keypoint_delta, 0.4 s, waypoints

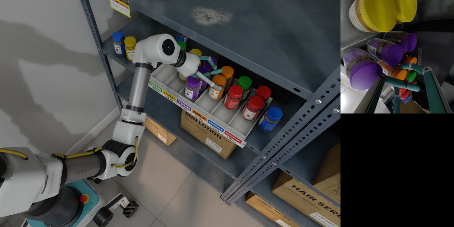R 173 690 576, 69 70 16, 72 -69 -9, 65, tips 0 54 154, 15 8 200, -41 21 200. Base. Camera 1573, 0 85 52, 100 0 0

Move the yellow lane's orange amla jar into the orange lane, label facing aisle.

R500500500491509501509492499t500500500i506503500m489506500
